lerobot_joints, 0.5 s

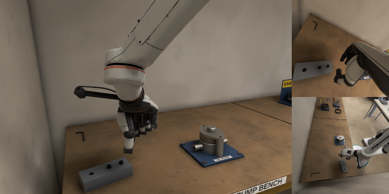R joints -25 11 120 -66 47 87, 583 128 91, 0 -1 -100, 82 -57 1, 21, tips 23 34 156, 25 91 157, 9 62 106, -14 57 93, -30 55 85. Torso joints 518. Base. Camera 64 348 399, 85 -45 -26, -47 -88 -3
{"j1.pos": -25.1, "j2.pos": 11.5, "j3.pos": 120.5, "j4.pos": -66.1, "j5.pos": 47.4, "j6.pos": 87.0, "grip.pos": 15, "thumb_x.pos": 23.1, "thumb_y.pos": 34.2, "thumb_z.pos": 155.6, "index_x.pos": 24.6, "index_y.pos": 90.6, "index_z.pos": 156.8, "middle_x.pos": 8.7, "middle_y.pos": 61.5, "middle_z.pos": 105.5, "ring_x.pos": -13.8, "ring_y.pos": 57.3, "ring_z.pos": 93.3, "little_x.pos": -30.1, "little_y.pos": 55.0, "little_z.pos": 84.6, "t1.pos": 517.9, "forward.pos": 0.0, "left.pos": 0.0, "turn_left.pos": 0.0}

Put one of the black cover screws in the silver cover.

{"j1.pos": -26.2, "j2.pos": 12.3, "j3.pos": 119.5, "j4.pos": -65.5, "j5.pos": 47.3, "j6.pos": 86.8, "grip.pos": 8, "thumb_x.pos": 24.0, "thumb_y.pos": 43.9, "thumb_z.pos": 154.8, "index_x.pos": 24.8, "index_y.pos": 90.4, "index_z.pos": 156.9, "middle_x.pos": 8.7, "middle_y.pos": 61.5, "middle_z.pos": 105.9, "ring_x.pos": -13.9, "ring_y.pos": 57.5, "ring_z.pos": 92.7, "little_x.pos": -29.8, "little_y.pos": 55.1, "little_z.pos": 84.3, "t1.pos": 517.9, "forward.pos": 0.1, "left.pos": 0.1, "turn_left.pos": 0.0}
